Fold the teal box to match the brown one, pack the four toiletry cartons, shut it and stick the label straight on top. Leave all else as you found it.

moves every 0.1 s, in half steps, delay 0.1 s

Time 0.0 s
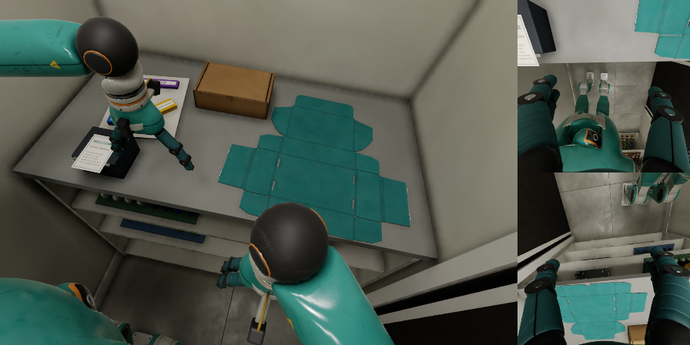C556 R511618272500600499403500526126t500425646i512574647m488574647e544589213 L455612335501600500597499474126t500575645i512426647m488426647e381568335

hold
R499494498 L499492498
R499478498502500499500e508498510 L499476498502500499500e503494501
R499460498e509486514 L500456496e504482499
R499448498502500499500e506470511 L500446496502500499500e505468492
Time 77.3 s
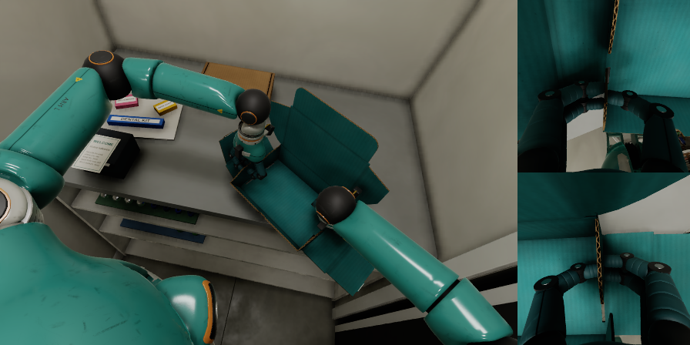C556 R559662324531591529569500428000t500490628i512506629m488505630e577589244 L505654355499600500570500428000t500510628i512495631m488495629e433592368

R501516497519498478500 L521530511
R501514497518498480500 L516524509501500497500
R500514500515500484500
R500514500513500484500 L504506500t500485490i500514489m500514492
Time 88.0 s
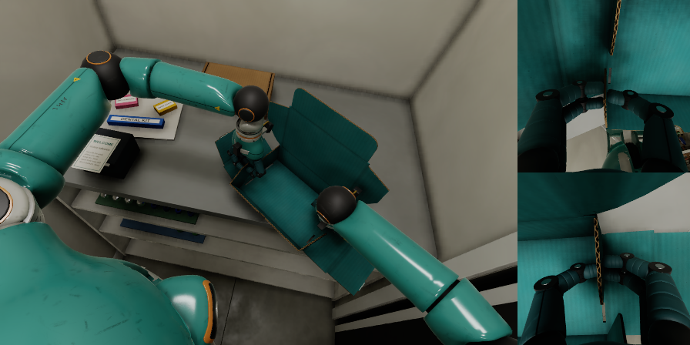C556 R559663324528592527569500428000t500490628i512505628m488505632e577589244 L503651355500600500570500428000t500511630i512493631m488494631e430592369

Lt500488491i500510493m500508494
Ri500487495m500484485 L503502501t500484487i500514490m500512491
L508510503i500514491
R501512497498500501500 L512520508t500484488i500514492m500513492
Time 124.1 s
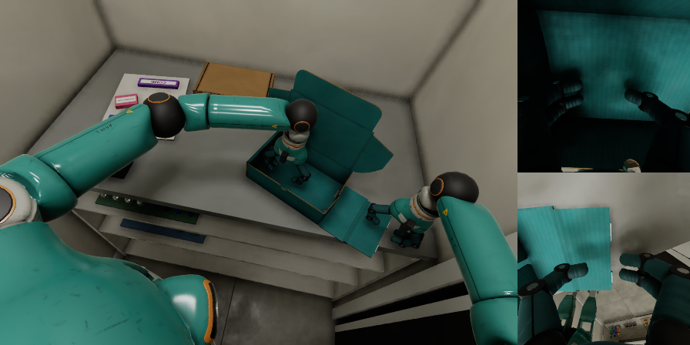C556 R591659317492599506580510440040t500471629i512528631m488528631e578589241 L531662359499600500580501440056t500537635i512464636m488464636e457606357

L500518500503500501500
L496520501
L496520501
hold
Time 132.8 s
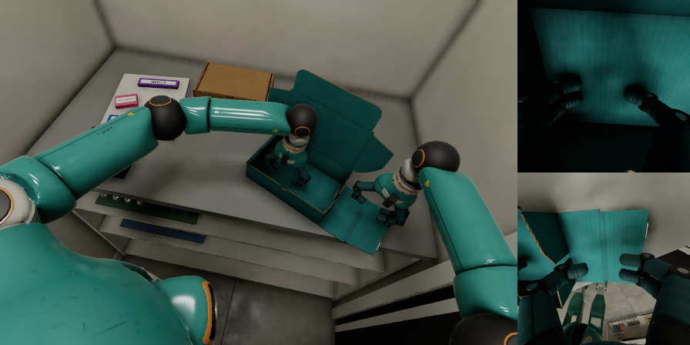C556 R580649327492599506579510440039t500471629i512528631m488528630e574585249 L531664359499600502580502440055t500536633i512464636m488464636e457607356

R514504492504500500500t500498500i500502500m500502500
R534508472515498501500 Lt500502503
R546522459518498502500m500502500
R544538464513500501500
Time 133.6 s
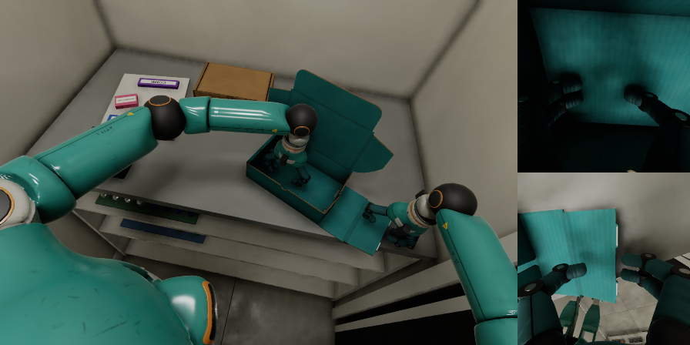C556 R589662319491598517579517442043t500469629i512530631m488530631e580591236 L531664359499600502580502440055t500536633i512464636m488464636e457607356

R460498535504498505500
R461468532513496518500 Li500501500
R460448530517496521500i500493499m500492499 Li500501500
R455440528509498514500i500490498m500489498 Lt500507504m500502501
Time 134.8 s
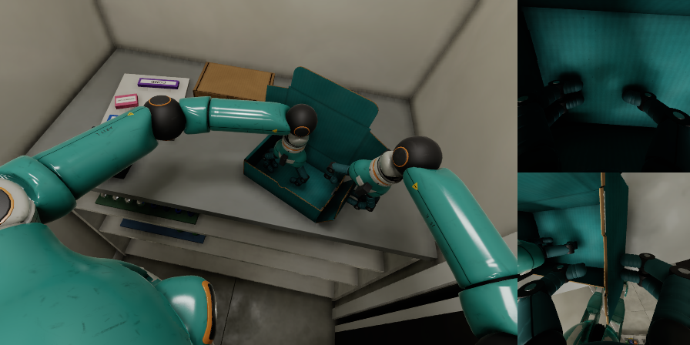C556 R558640335481595525578531445042t500469629i512528630m488530631e576583245 L531664360498600503580503440051t500533632i512465635m488465635e457607356

R447510529i500500501 Lt500510503i500498502
R478506515 Lm500499503
R505488502i500500501 Li500497502m500498503
R528458494497500499500i500500501 Lt500509503
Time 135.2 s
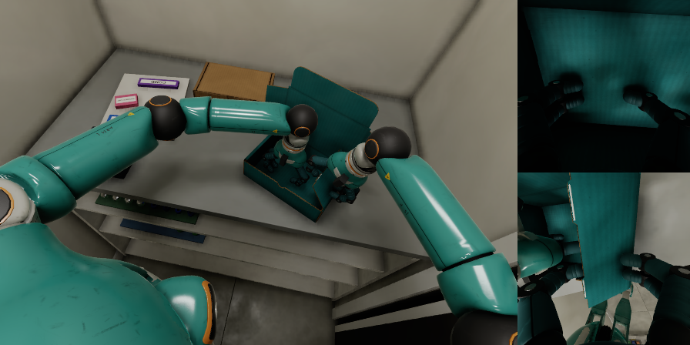C556 R549641339481595525578530445044t500469629i512529631m488532631e573583251 L531664360498600503580504441052t500534631i512465635m488465635e458607356

R545440489500500500500i500500499 Lm500498503
R554444486504500505500i500500499 Lt500509502m500497503
R550462485505500507500 Li500496503
R531480492502500506500 Lt500507502
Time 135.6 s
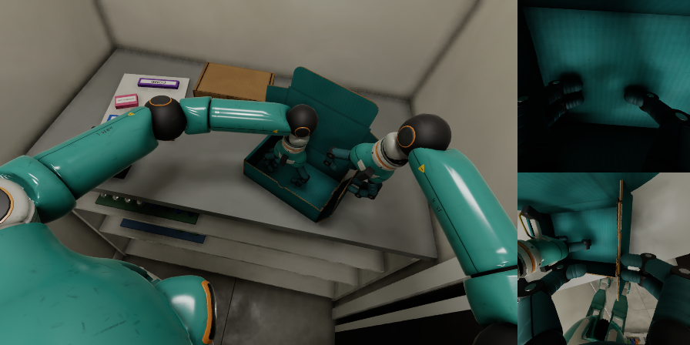C556 R558628336479594527577532445044t500469629i512529631m488530631e574579247 L531664360497600503580504441054t500536631i512465635m488465635e458607356

R515494499 Lm500497504
R507500502i500501500 Lt500505502
Lt500504502
hold
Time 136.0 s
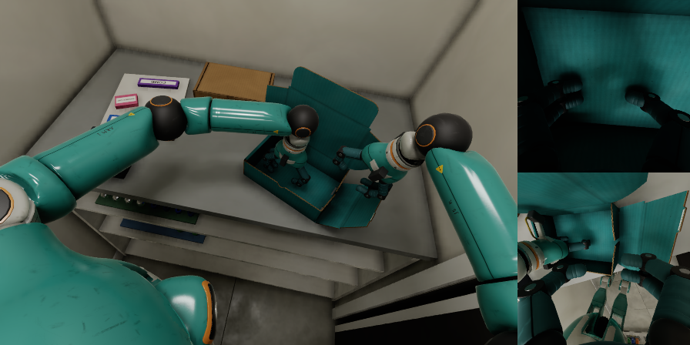C556 R561626335478594527577534446044t500469629i512530630m488530631e575578245 L531664360497600503580504441056t500537631i512464635m488464635e458607356

L497532499496500500500t500503502
hold
Li500496503m500497503
R523508493510498498500t500499500i500501500m500501500
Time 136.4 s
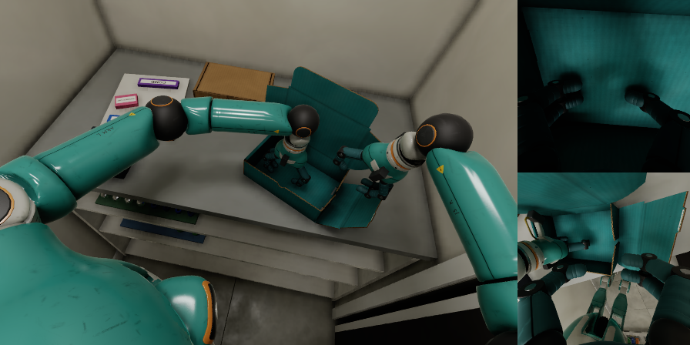C556 R561626335478594527577534446044t500469629i512530630m488530631e575578245 L531664360497600503580504441055t500537631i512464636m488464636e458607356

R561520475529496493500 Lt500502503m500497504
R589530459543494488500
R598530454546492487500
R595532457544492487500e520536390 Lm500497503
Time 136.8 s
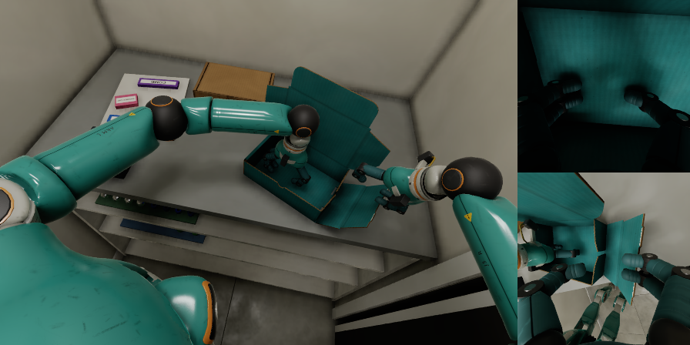C556 R575630329482586548581541457045t500468629i512531630m488531631e581583230 L531664360497600503580504441055t500535632i512463636m488463636e458607356

R592538461543494488500 Lt500502502
R579552466532496490500
R558580472519498493500 Lt500503502i500498502
R515576499509498496500
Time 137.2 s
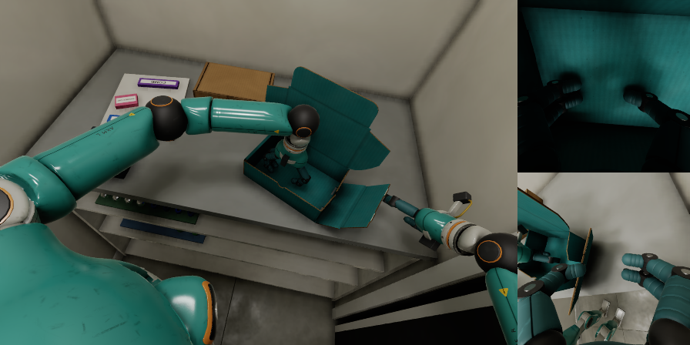C556 R593640321485570570585544473046t500468629i512531630m488531631e584592209 L531664360497600503580504441055t500535632i512463636m488463636e458607356

R463544533 Lt500504503m500498502
R439516553
R442506550
R448504543 Li500499502m500499502
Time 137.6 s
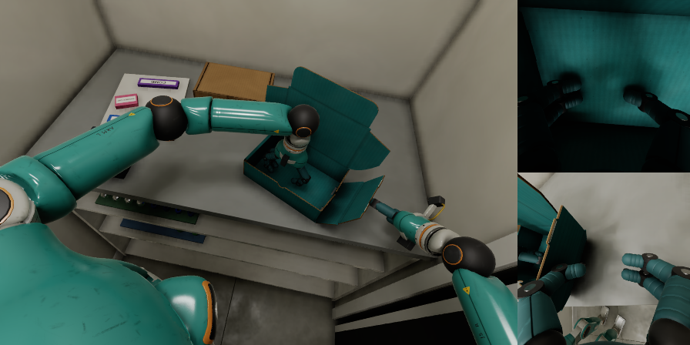C556 R585648328486569571586544475046t500468629i512531630m488531631e584598211 L531664360497600503580504441055t500535632i512463636m488463636e458607356

R450504543 Lt500504503
R450504543501500502500
R450504543t500500501e496494540 Lt500505504
R452506542
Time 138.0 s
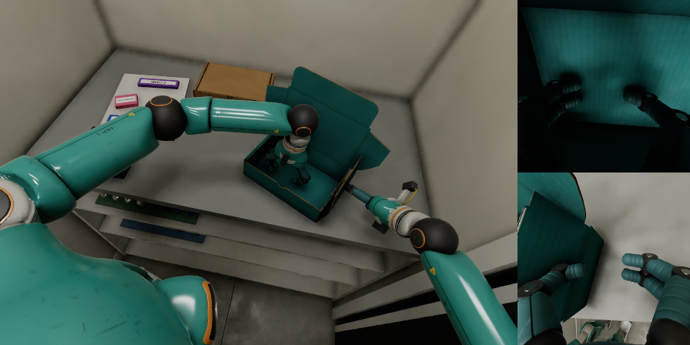C556 R574648336485568572586545475046t500468629i512531630m488531631e583598219 L531664360498600503580503441055t500535632i512463636m488463636e458607356

R452504544 Li500500501
R452510542
R451522540t500497501 Lt500506504m500500502
R461536532t500494503
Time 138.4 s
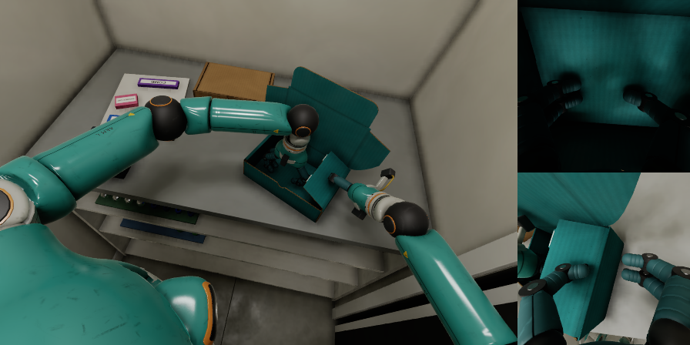C556 R564648344485568572586545475041t500473627i512531630m488531631e582597227 L531664360498600502580503441055t500535633i512463636m488463636e458607356

R483540517t500493504
R500534506 Lt500506504i500500501
R501536504 Li500500501m500500501
R503528503t500502500i500499500m500499500 Lt500506504
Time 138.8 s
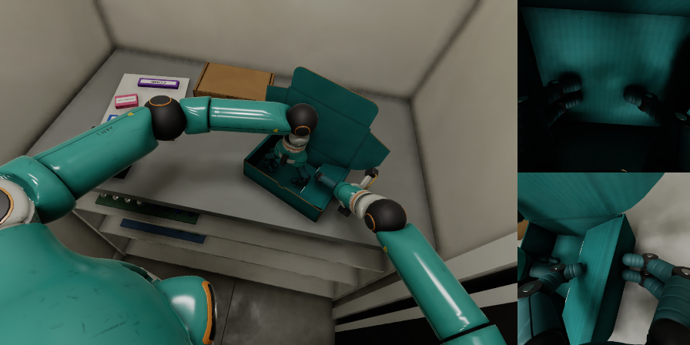C556 R559655347485568572586545475049t500465631i512531630m488532630e580600232 L531664360498600502580503441055t500535633i512463636m488464636e458607356

Rt500506498i500497499m500497499
Lt500507504
hold
Ri500497500 Li500501501
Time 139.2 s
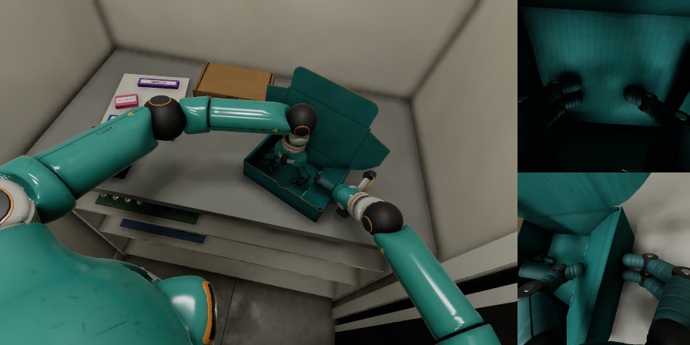C556 R559657347486568572586545475047t500467630i512531630m488531630e580602233 L531664360499600502580502441055t500535633i512463636m488464636e457607356

Rt500503499m500497500
hold
R501506502498500501500
R501510504491508493500
R502516506482516481500 Lt500507504
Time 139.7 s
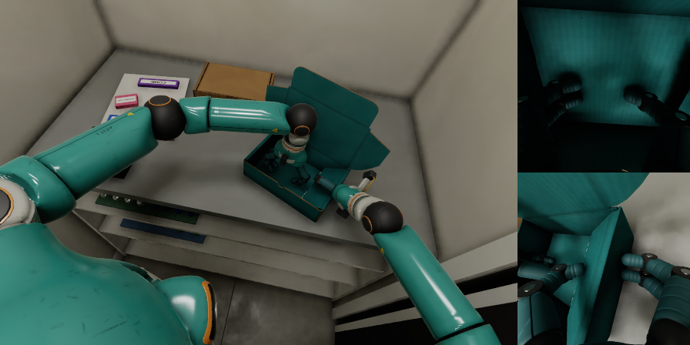C556 R559657347486569571586544474046t500467630i512530630m488531630e580602233 L531664360499600502580502441055t500535633i512464636m488464636e457607356

R505516507479520474500t500505499i500496500m500496500
R507516506479522472500t500505499
R508516505479522472500t500505499i500496500m500496500 Lm500500501
R510516505479522472500t500505499i500496499m500496499e473482559 Lt500507504
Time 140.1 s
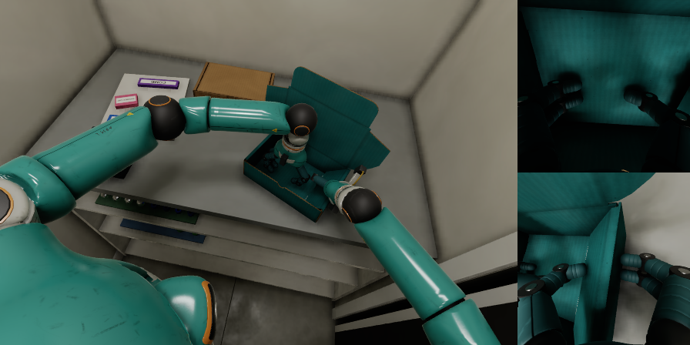C556 R560659347508578562587524458040t500470629i512528630m488528630e578599241 L531664360499600502580502441055t500536633i512464636m488464636e457607356

R510514503477522473500t500505499i500496499m500496499
R509510501477522473500t500505499i500496499m500496499
R504510500484514480500t500505499i500496499m500496499 Lt500507504
R504504499495506491500t500505499i500496499m500496499 Li500501501
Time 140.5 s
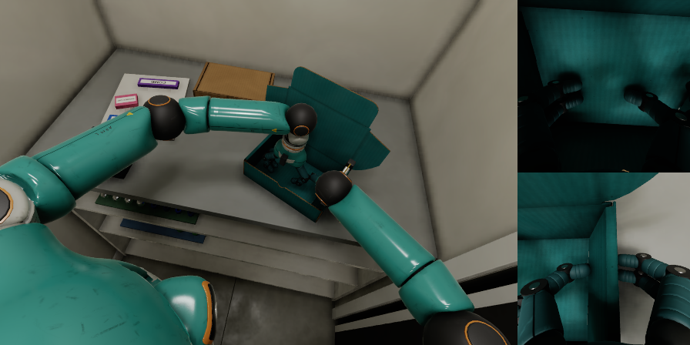C556 R563661347534583545581498442031t500475628i512523629m488524629e571595253 L531664360499600502580502440055t500536633i512464636m488464636e457607356

Rt500505499i500495499m500496499
Rt500506498i500495499m500495499
Rt500507498i500495499m500495499
R503502503t500508497i500494499m500495499
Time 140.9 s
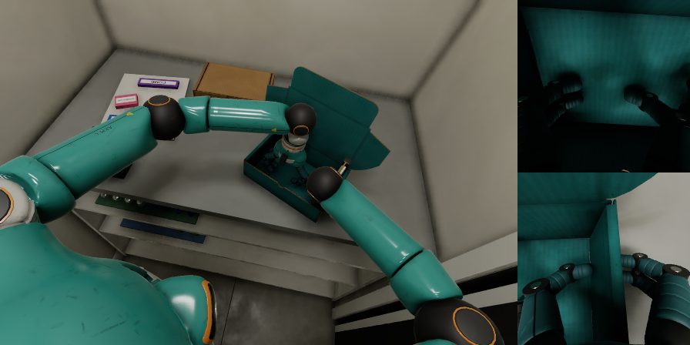C556 R563661347539582542579494439025t500478628i512520629m488520629e570595255 L531664360499600502580502440055t500536633i512464636m488464636e457607356

Rt500509497m500494499
Rt500510496i500493498m500493498
Rt500510496i500492497m500493498
R503504503t500511495i500491496m500492497 Li500500501
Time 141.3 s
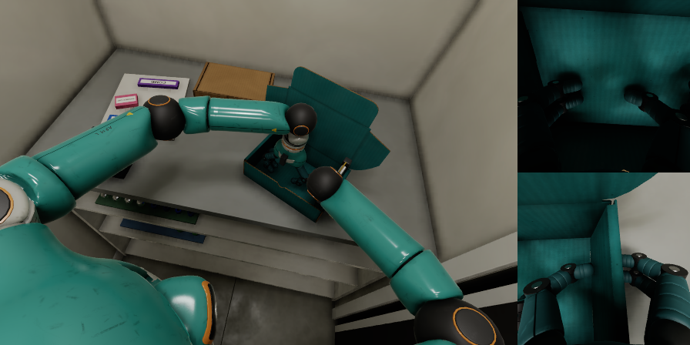C556 R563661346539582542579494440023t500479629i512519630m488519629e570595255 L531664360499600502580502441055t500536633i512464636m488464636e457607356

R506502500t500512494i500490496 Lm500499502
R509500495m500491496 Lt500506504
R511498494t500513493i500490496m500491496
R509496495t500515492i500490495m500491496
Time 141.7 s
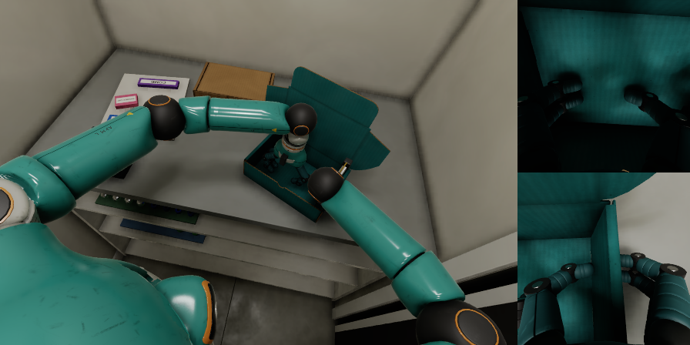C556 R563661346538582542580494440020t500479629i512517630m488516629e571595254 L531664360499600501580502440055t500536633i512464636m488464636e457607356

Rt500515492i500490496m500491497
R504496499t500515492i500490496m500492497
Rt500514492i500490496m500491496
R502496499t500514492i500489495m500491496
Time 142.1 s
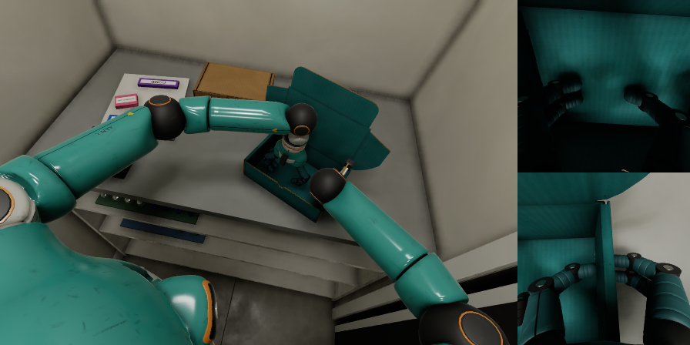C556 R564661345538582542579494440011t500484629i512513629m488512629e571595254 L531664360499600502580502440055t500536633i512464636m488464636e457607356

Rt500513492i500489494m500490495
Rt500512493i500489494m500490495
Rt500513492i500488494m500489495
R499500503501500497500
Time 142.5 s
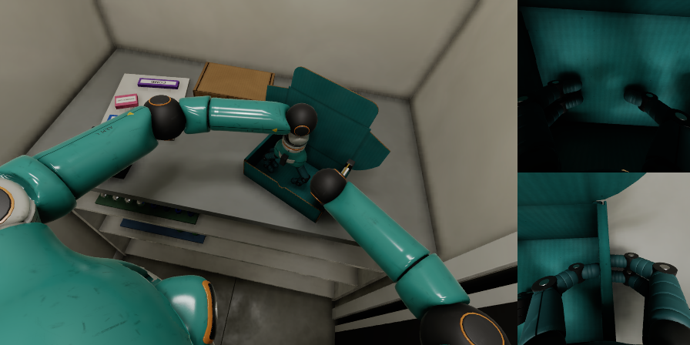C556 R564661345539582542579494439004t500488628i512510629m488510629e571594254 L531664360499600502580502440055t500536633i512464636m488464636e457607356

R499506503504500494500t500512493i500489494m500490495
R499512503505498492500t500510494i500490494m500491495
R501518502503498492500t500509495m500492496
R501522502503498492500t500508495i500491494 Li500501501
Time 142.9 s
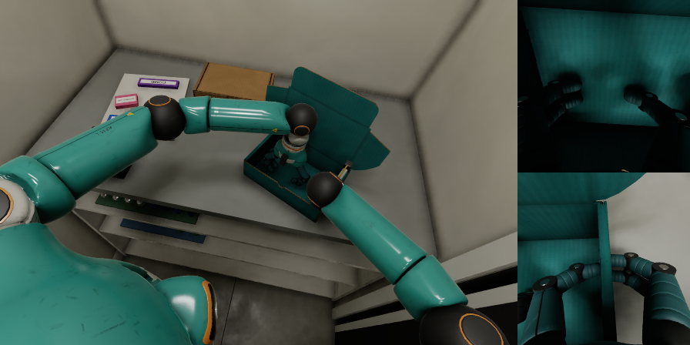C556 R564661345542579545579492440004t500489628i512511630m488510629e571595253 L531664360499600502580502440055t500536633i512464636m488464636e457607356

R501528502505500490500t500508496i500491495m500493497
R500532500503500490500t500507496
R500536500503498492500i500492497
R500538500502498495500m500493498
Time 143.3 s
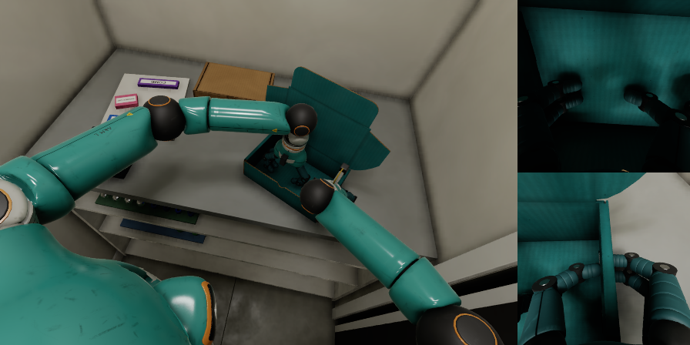C556 R564661345547574548579490439005t500489627i512511630m488510629e571596254 L531664360499600502580502440055t500536633i512464636m488464636e457607356

hold
Rt500507497
R500536500
L497532499
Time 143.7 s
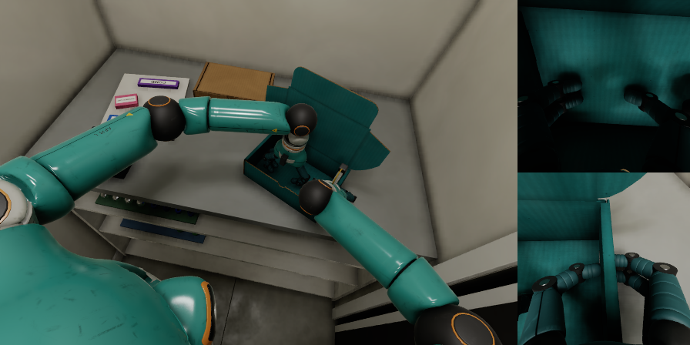C556 R564661345547574548579489440005t500489627i512512630m488511629e571597254 L531664360499600502580502440055t500536633i512464636m488464636e457607356

Lt500506503
hold
L497530499
R500528500497500499500 L497498499
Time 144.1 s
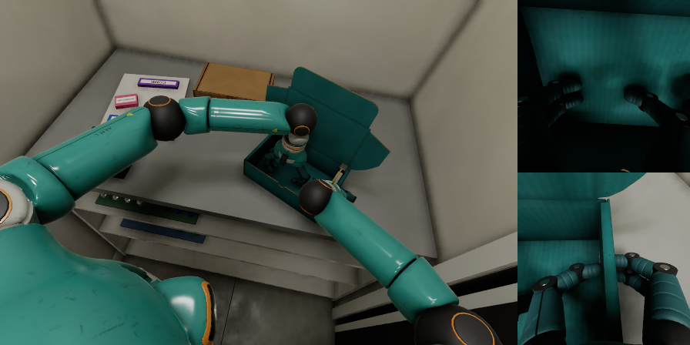C556 R564662345547574548579489440005t500489627i512512630m488511629e571597254 L531664360499600502580502440055t500536633i512464636m488464636e457607356

R500522500493500503500 L500456500
R502512499489500506500 L502414499
R502504499490502508500 L499396498t500498500i500500499m500501499
R500502500493502505500 L481412490500498500500t500496499
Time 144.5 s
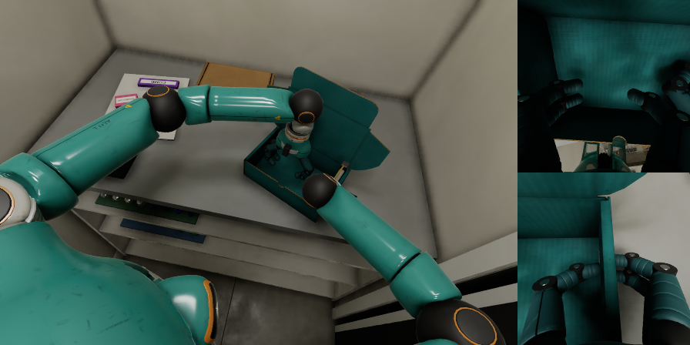C556 R564662345544579543579489440005t500489628i512511630m488510630e571596255 L531651359498600502580503441060t500541636i512465637m488463638e458602357

R499504503 L463428486502496499500e465456520
R486506514500494500500 L440452499501494497500i500499500m500500499e437466532
R470508528500486500500 L420474520500492494500e412484540
R462508540497484499500 L408488535501490491500
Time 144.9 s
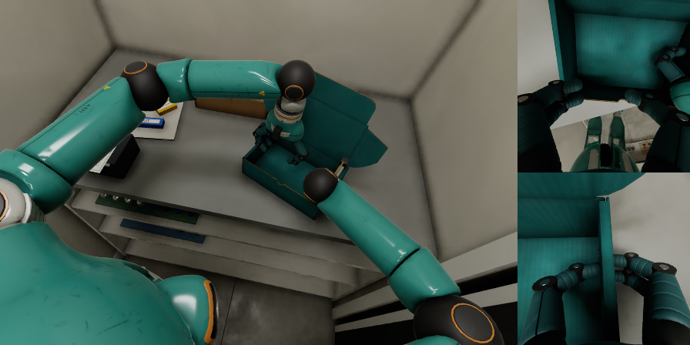C556 R562661347542580543581489442005t500488629i512511631m488510631e570595256 L521635359501600504582502443056t500537635i512464636m488464636e450592362

R463506542497484499500 L410486539501490491500
R462508540498484501500 L409486537502490493500
R463508538500484500500 L411486536502490493500
R475506524500488500500 L411486536502490493500
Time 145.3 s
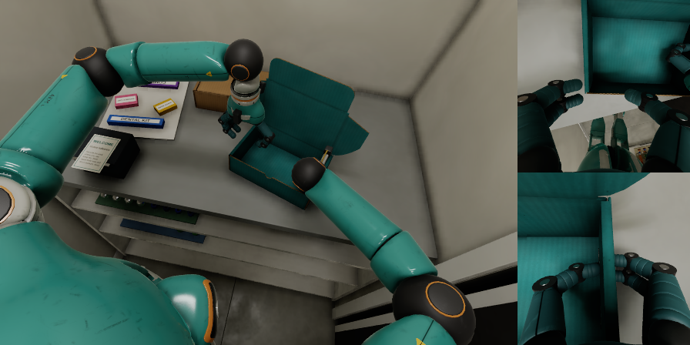C556 R554661357537580547587488453005t500488629i512511631m488510631e565596262 L501631367508599506586496450056t500537635i512464636m488464636e426590369

R490506508 L413486535502490493500
Rt500508494i500493496m500495496 L443492524500494496500
L480500510499498498500
hold
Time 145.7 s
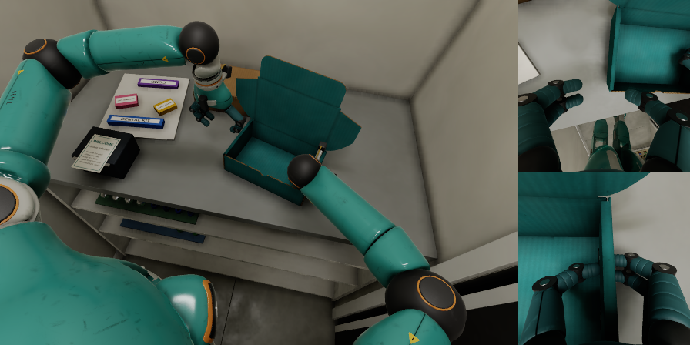C556 R551661359535580549589488456005t500488629i512511631m488510630e563596264 L485628373513599508589492455056t500537635i512464636m488464636e406587369

hold
R500504500
hold
L500506500
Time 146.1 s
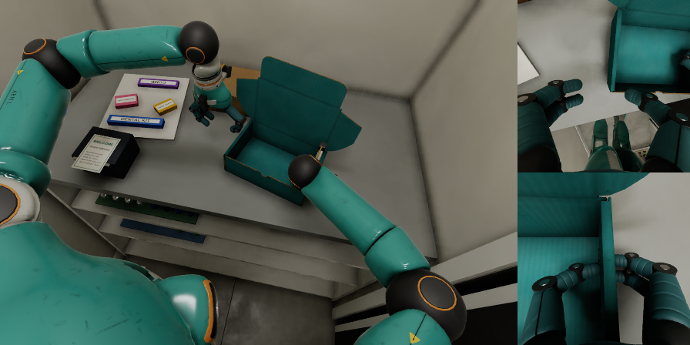C556 R552662359535580549589488456005t500488628i512511630m488510630e563596264 L486628373513599508589492455056t500537635i512464636m488464636e405587369

L500508500
hold
Ri500493498
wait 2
Rt500505497i500496498m500496498
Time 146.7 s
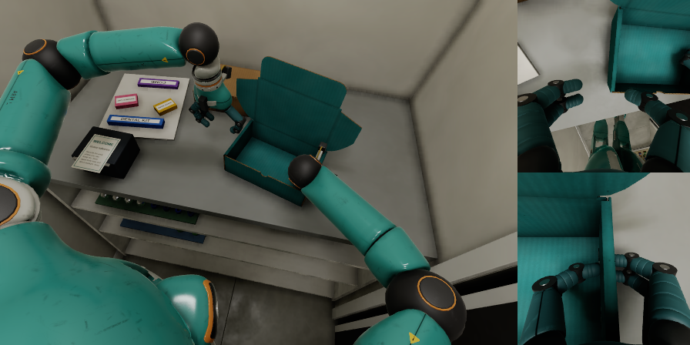C556 R552662359535580549589488456005t500488628i512511631m488510630e563596264 L486628373513599508589492455056t500537635i512464636m488464636e405588369

Rt500501500i500499500m500499500
Rt500499500i500501500m500501500
Rt500497500i500502500m500503500
Rt500496500i500504500m500504500
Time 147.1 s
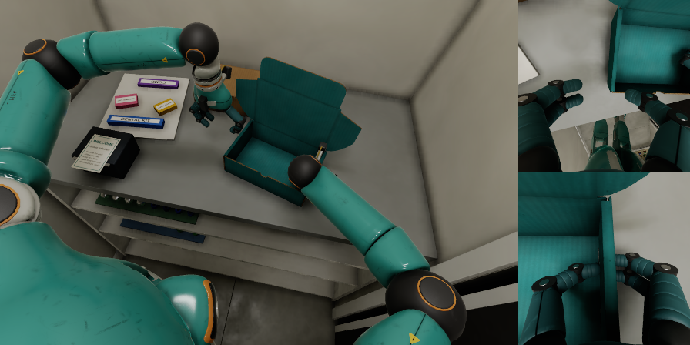C556 R552662359535580549589488456007t500488629i512513631m488511631e563596264 L486628373513599508589492455056t500537635i512464636m488464636e405588369

Rt500493500i500506500m500507500
Rt500485502i500515500m500514500
Rt500485501i500515500m500516500
Rm500512500
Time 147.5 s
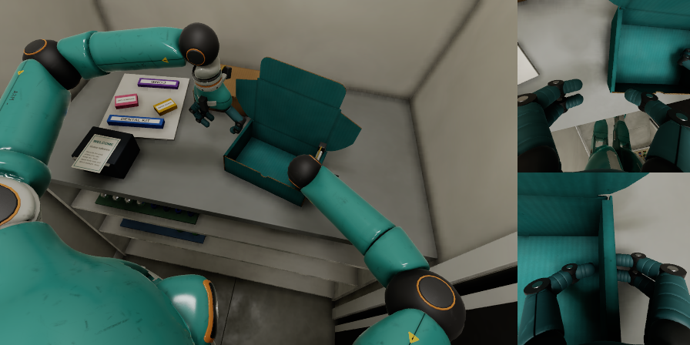C556 R552662359535580549589488456027t500477630i512522631m488521631e563596264 L486629373513599508589492455056t500537635i512464636m488464636e405588369

hold
hold
hold
hold
hold
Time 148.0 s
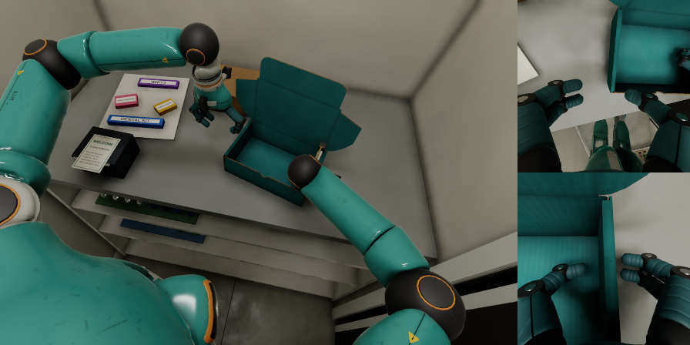C556 R552662359535580549589488456044t500469630i512530631m488530631e563596264 L486629373513599508589492455056t500537635i512464636m488464636e405588369

R500486500
R500448500
R499416496497500503500
R497410480490500512500
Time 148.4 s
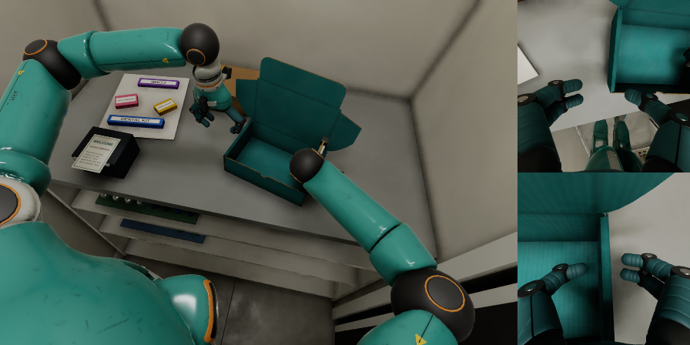C556 R552654359535580548589488456044t500469630i512530631m488530631e563593264 L486629373513599508589492455056t500537635i512464636m488464636e405588369

R499418464481502522500
R499430447470502535500
R495438438466502541500
R495440436464502541500
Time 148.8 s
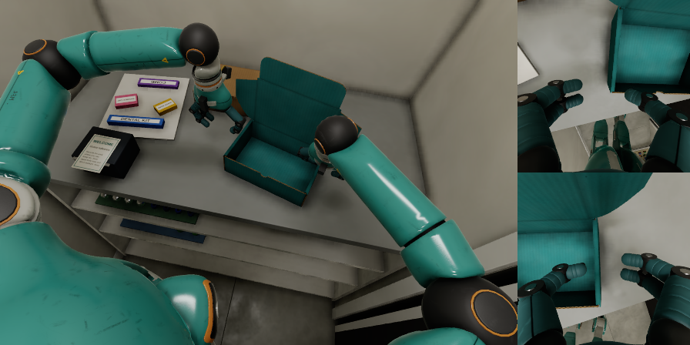C556 R551637349518593533590498456044t500469630i512530631m488530631e567582260 L486629373513599508589492455056t500537635i512464636m488464636e405588369

R496450444469500536500
R497474469482500520500
hold
hold
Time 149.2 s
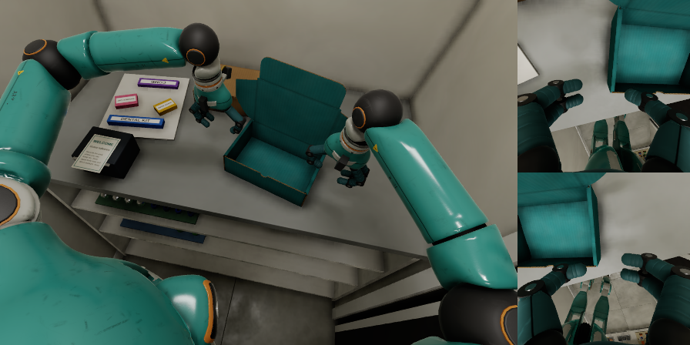C556 R549628339499599516589509455044t500469630i512530631m488530631e568578257 L486629373513599508589492455056t500537635i512464636m488464636e405588369

hold
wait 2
R499500498
hold
R499498498
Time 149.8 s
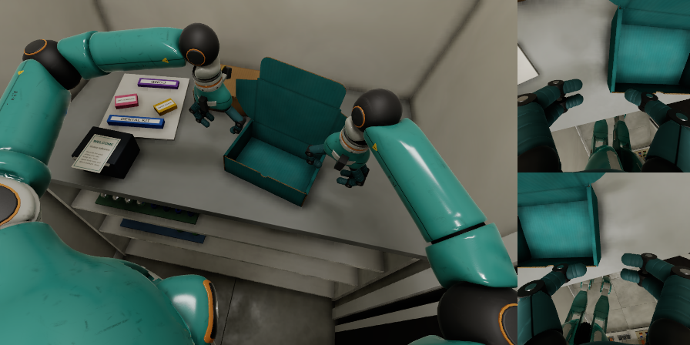C556 R549629339499599516589508455044t500469630i512530631m488530631e568578257 L486629373513599508589492455056t500537635i512464636m488464636e405588369

hold
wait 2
Lt500503502i500497502m500497502
Lt500512508i500487508m500487508
Lt500523511i500474511m500474511
